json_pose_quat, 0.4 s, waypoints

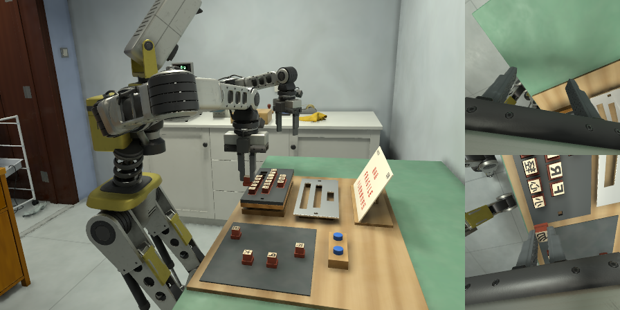R 366 -136 127, 0 -1 -100, 100 -8 0, 16. L 455 323 153, 0 0 -100, 70 -71 0, 80. Base. Camera 505 -1027 448, -19 94 -28, 98 18 -5
{"right": {"position": [0.366, -0.136, 0.127], "rotation": [0.003, 0.736, 0.677, -0.005], "gripper": 0.016}, "left": {"position": [0.455, 0.323, 0.153], "rotation": [0.002, -0.925, -0.380, 0.000], "gripper": 0.080}, "base": [0.000, 0.000, 0.000]}

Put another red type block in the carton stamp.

{"right": {"position": [0.380, 0.001, 0.124], "rotation": [0.001, 0.736, 0.677, -0.001], "gripper": 0.010}, "left": {"rotation": [0.001, -0.925, -0.380, 0.000]}}
